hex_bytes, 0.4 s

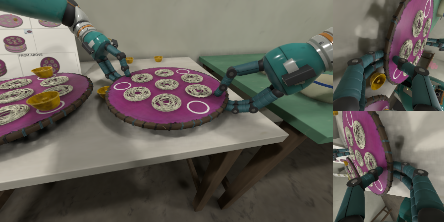R 143 152 245, -64 71 30, 64 70 -30, 20, tips 0 -21 146, 12 17 147, -12 16 147. L -140 151 382, 64 71 -30, 64 -71 -31, 18, tips 0 17 145, 12 -18 146, -12 -18 146. Base. Head 0 38. Camera 974, 0 62 79, 100 0 0

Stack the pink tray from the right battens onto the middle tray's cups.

80D6F26F7800800800FF980089E7C880076E7CA8007827CA7F48FD6F6800800800FF38007D17FB8008397F480083A7F4800800800800800
